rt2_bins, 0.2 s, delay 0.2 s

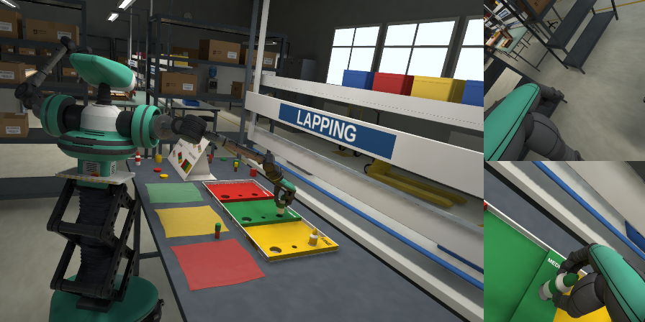R -44 -840 936, 1 1 -100, 50 -87 0, 23, tips 14 27 124, 23 66 125, 6 65 125, -10 43 56, -22 42 51. L 438 319 1311, 0 0 -100, -100 0 0, 96, tips 15 12 123, 21 -106 124, 4 -106 125, -13 -107 122, -28 -104 102. Base. Camera -1401 -720 1491, 96 5 -27, 9 -99 11

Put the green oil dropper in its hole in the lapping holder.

0 128 128 124 128 128 128 234 128 128 128 128 128 128 128 128 128 128 128 128 128 128 128 128 128 128 128 128 128 0 128 128 128 128 128 128 128 128 128 128 128 128 128 128 128 128 128 128
